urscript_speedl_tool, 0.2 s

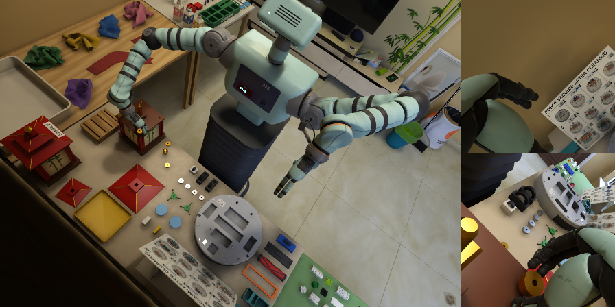R -184 1125 728, 0 100 -1, 80 0 -60, 33, tips 13 16 104, 20 62 106, 5 62 105. L 320 679 324, -1 100 -1, 60 1 80, 81, tips 13 10 103, 18 -89 104, 3 -90 105. Base. Camera 1320, 19 85 50, 98 -22 0

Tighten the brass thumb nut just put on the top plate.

speedl(in_tool([-0.003, -0.003, 0.000, 0.02, 0.02, -1.71]), a=5) # right
rq_move(150) # right
set_thumb([0.000, 0.000, 0.000]) # right
set_index([0.000, 0.000, 0.000]) # right
set_middle([0.000, 0.000, 0.000]) # right
speedl(in_tool([0.000, -0.003, 0.001, 0.00, 0.00, 0.00]), a=5) # left
rq_move(0) # left
set_thumb([0.000, 0.000, 0.000]) # left
set_index([0.000, 0.000, 0.000]) # left
set_middle([0.000, 0.000, 0.000]) # left
set_base([0.000, 0.000, 0.00])
